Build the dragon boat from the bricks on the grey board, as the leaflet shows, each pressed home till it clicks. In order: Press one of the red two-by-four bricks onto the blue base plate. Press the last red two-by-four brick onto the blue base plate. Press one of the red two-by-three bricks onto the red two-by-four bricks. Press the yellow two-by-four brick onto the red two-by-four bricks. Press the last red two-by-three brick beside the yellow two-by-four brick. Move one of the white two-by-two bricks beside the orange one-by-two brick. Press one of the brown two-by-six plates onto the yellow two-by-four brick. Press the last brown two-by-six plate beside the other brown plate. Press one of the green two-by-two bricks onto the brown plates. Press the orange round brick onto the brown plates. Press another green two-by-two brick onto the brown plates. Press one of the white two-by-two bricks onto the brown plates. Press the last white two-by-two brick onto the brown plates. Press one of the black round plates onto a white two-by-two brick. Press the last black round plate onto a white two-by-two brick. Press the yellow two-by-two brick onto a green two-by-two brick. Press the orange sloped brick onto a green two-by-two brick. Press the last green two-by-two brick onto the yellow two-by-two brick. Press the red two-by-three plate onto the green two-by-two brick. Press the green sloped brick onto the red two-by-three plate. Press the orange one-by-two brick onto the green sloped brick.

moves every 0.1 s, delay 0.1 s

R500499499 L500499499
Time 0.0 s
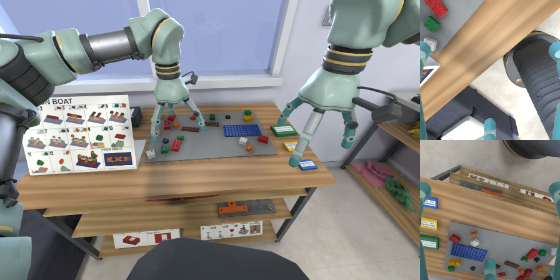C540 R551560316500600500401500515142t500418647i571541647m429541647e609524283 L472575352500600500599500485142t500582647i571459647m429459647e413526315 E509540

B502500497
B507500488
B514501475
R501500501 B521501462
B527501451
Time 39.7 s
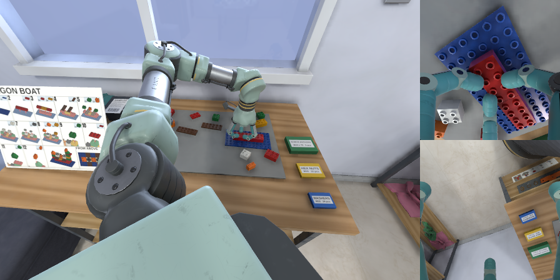C546 R604557243500600500449500586142t500418647i571541647m429541647e615521177 L530627372499600500517500599022t500523633i514492632m485491633e464547364 E559546

Lt500497498i496502497m504502497
L499498499t500500499i500500499m501500500
L499497499t500502500i501499500m499499500
L500495499t500503500i503498500m497498500
L501490497t500504500i504498500m496498500
L504484495i507496500m494496500
L511482489500502500500t500501500m495497500
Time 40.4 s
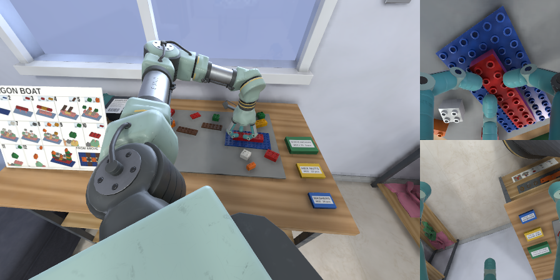C546 R604557243500600500449500586142t500418647i571541647m429541647e615521177 L530626372499600500517500599029t500527633i517490632m482490633e464546363 E559546

L519483483500504500500t500499500
L528487475500510500500
L535490470500516500500
L539494466500521499500
L540497466500522499500
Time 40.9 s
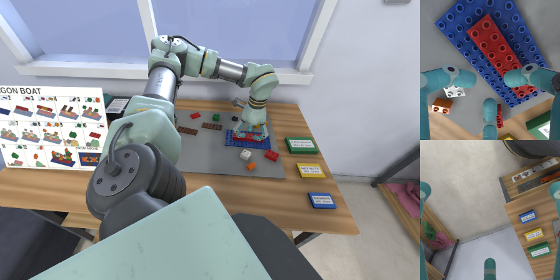C546 R604557243500600500449500586142t500418647i571541647m429541647e615521177 L540620364499600500530500595036t500526633i522487632m478487633e474543364 E559546

L537500468499521499500
L532503471499519499500
L524511478500514499500
L516517485500508499500
L508520492500504500500
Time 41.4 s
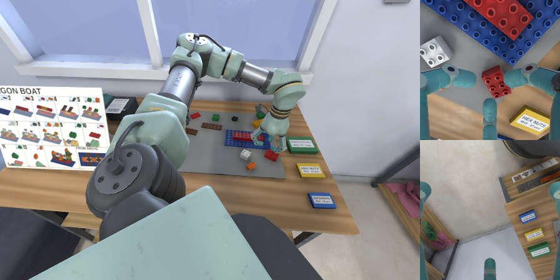C546 R604558243500600500449500586142t500418647i571541647m429541647e615521177 L554622353500600500554500584036t500526633i522487632m478487633e487543363 E559546

L503518496
L500512498e507504499
hold
hold
L499500500
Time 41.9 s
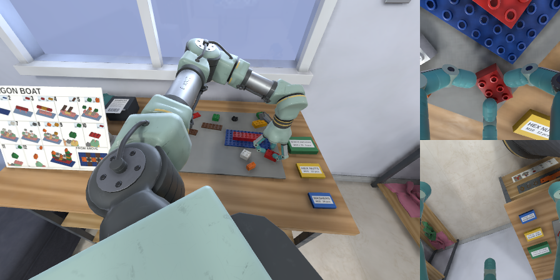C546 R604557243500600500449500586142t500418647i571541647m429541647e615521177 L556628351500600500557500582035t500526633i522487632m478487632e491545363 E559546

hold
L499499500
L498496498
L498493496
L498497494500501500500
L499503494
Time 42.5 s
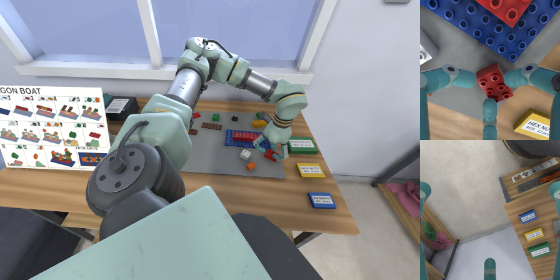C546 R604557243500600500449500586142t500418647i571541647m429541647e615521177 L556627350500600500557500582035t500526633i522487632m478487633e490545362 E559546

L499506496
L499504498501501500500
L500500499
hold
L499499499500500500500
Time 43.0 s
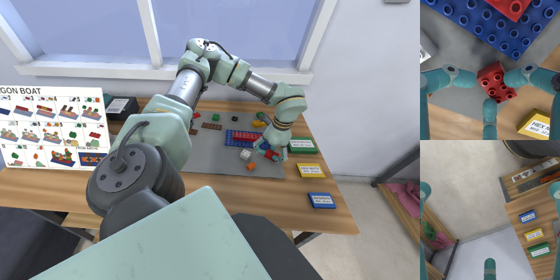C546 R604557243500600500449500586142t500418647i571541647m429541647e615521177 L556629349500600500558500581035t500526633i522487632m478487632e491546363 E559546

Lt500494500i497502500m503502500
Li496502500m504503500
Lt500494500
Lt500501500i496502500m504503500
Lt500503500i496502500m504502500
Li496502500m500500501
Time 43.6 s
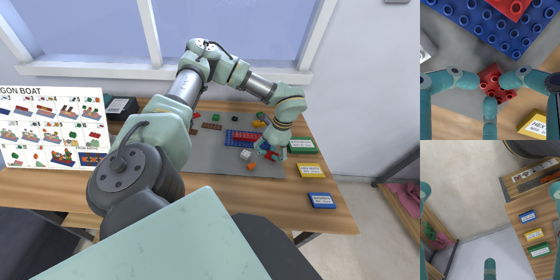C546 R604557243500600500449500586142t500418647i571541647m429541647e615521177 L556629349500600500558500582025t500521633i518489632m482490632e490546362 E559546

Li496503500m499499500
Li499501500
Lt500497499i498501499m503502499
Lt500496498i497502497m506503497
L500497499t500497499i498501498m504503498
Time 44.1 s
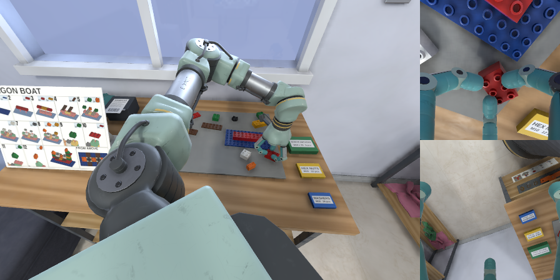C546 R604557243500600500449500586142t500418647i571541647m429541647e615521177 L556629349500600500558500582024t500523633i515491632m482490632e490546362 E559546

L500489499i498502498m504502498
L500479501t500496498i497502498
L498472506500498500500m505503498
L495471512500496500500
L493477519500489500500
